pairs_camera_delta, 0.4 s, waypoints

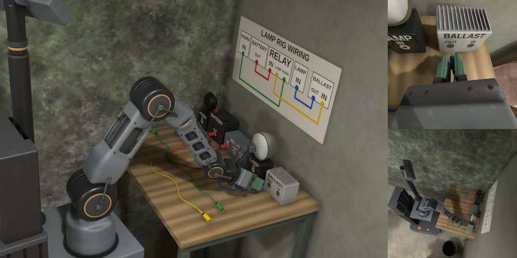R 208 179 1626, 78 37 50, 46 20 -86, 12. Base. Camera 951, 10 -88 -47

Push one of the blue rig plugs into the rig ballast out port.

position x=+6 y=-3 z=+4 grip=-12 | base forward=+0 left=+0 turn_left=+0.0
